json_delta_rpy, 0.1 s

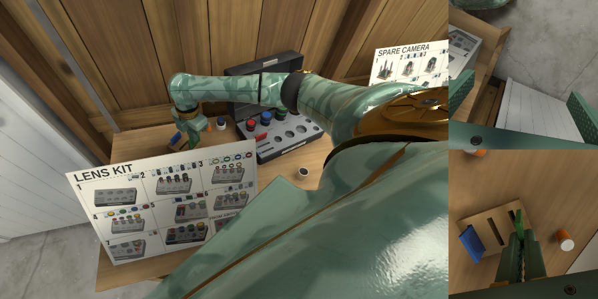R 489 -260 894, 1 -1 -100, -99 -14 -1, 5. L 363 268 1127, -1 1 -100, 30 95 0, 110. Base. Head -42 55. Camera 95 -48 1443, 43 -38 -82, -67 -74 0

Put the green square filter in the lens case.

{"right": {"position": {"x": -16.1, "y": -16.2, "z": 14.3}, "rotation": {"roll": 0.0, "pitch": 0.0, "yaw": -6.4}, "grip": 0.00}}
